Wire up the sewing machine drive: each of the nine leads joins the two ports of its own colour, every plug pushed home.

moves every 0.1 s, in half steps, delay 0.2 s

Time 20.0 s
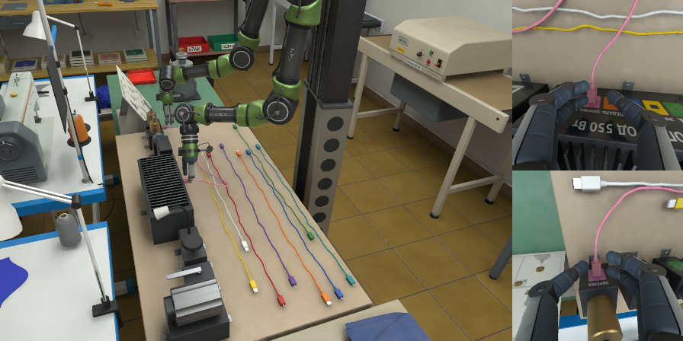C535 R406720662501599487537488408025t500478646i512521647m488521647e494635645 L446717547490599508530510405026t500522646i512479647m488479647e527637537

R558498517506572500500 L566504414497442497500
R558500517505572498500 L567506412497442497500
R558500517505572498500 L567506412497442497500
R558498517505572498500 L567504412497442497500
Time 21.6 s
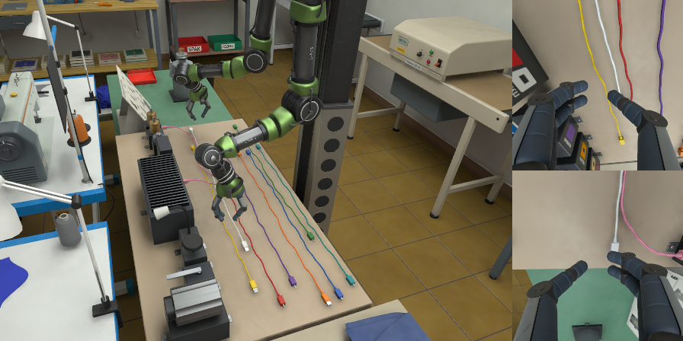C535 R440719673494600505408497460027t500477646i512522647m488521647e507637645 L486719492496600493600504499028t500523646i512478647m488478647e542637539

R515498506 L519500477498484499500
R507500503500510500500
R504500501500504500500
hold
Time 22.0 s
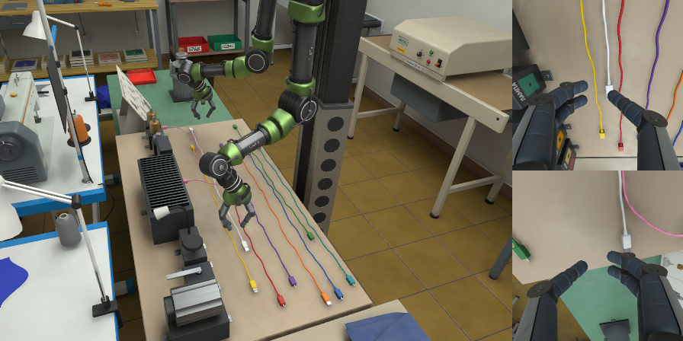C535 R445719674496600508402498481027t500477646i512522647m488521647e509637645 L492720485498600491599503516028t500523646i512478647m488478647e540637538

hold
hold
B500504504
B500516514
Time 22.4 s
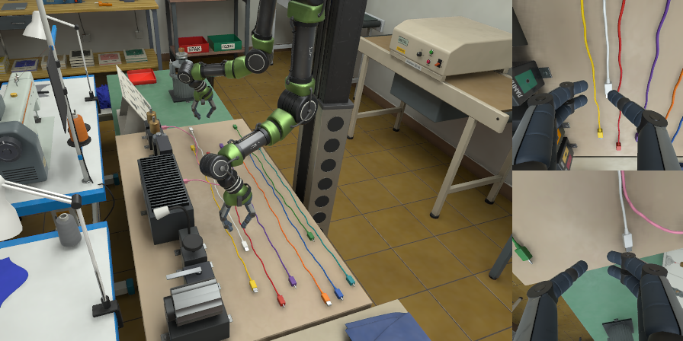C535 R445719674496600508402498483027t500477646i512522647m488521647e509637645 L492720485499600491598503517028t500523646i512478647m488478647e539637538

B500531528
B499543539
B499549545
B499548543
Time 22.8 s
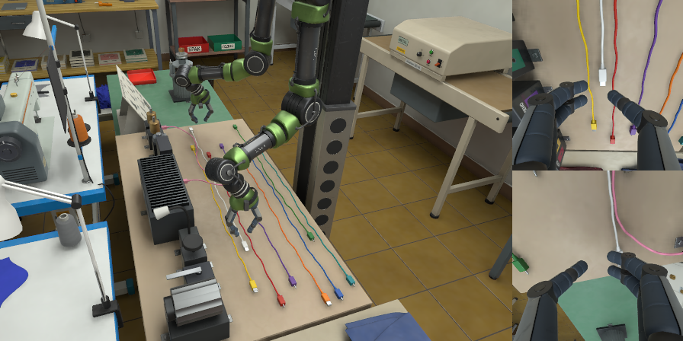C535 R442720662496600507403497477027t500477646i512522647m488521647e508637638 L500719475500600490597503523028t500523646i512478647m488478647e543637532

B499538535
B499522521
hold
hold
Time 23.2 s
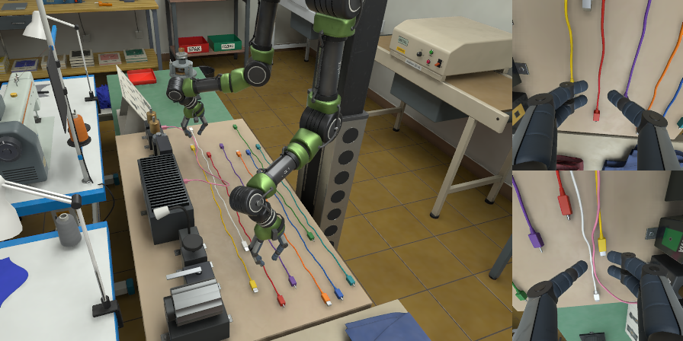C535 R440718628495600508406498466027t500477646i512522647m488521647e507637614 L518721449500600492594503534028t500523646i512478647m488478647e554637513

hold
hold
hold
hold
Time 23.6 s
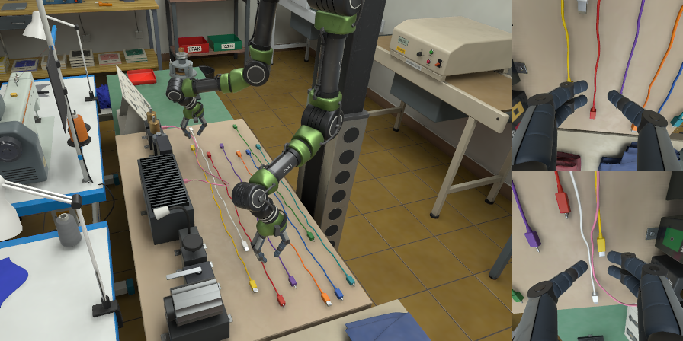C535 R439720631495600506406498466027t500477646i512522647m488521647e507637612 L518719453500600491594503534028t500523646i512478647m488478647e556637512

hold
hold
hold
hold
